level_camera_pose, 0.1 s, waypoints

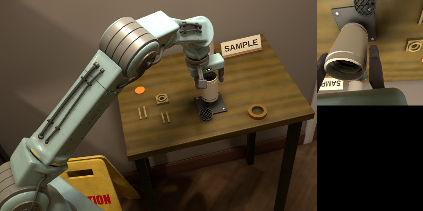R 19 814 866, 0 100 -1, -96 0 -29, 66. Camera 922, -10 71 69, 99 13 0
R505704467500600499404500471066

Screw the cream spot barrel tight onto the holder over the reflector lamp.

R507704463499600499438499421066
